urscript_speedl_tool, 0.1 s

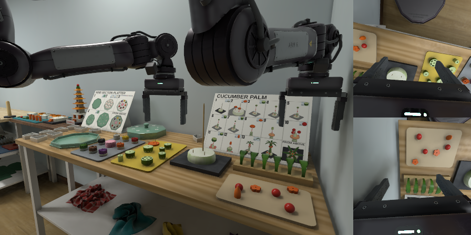R 346 106 488, 0 100 0, -92 0 39, 110. L -37 105 566, 0 100 0, -92 0 39, 110. Base. Camera 1095, 0 18 98, 100 0 0

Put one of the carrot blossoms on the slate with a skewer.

speedl(in_tool([0.005, -0.007, 0.001, 0.00, 0.00, 0.00]), a=5) # right
rq_move(0) # right
speedl(in_tool([0.005, -0.006, -0.002, 0.00, 0.00, 0.00]), a=5) # left
rq_move(0) # left
set_base([0.016, 0.022, 0.00])
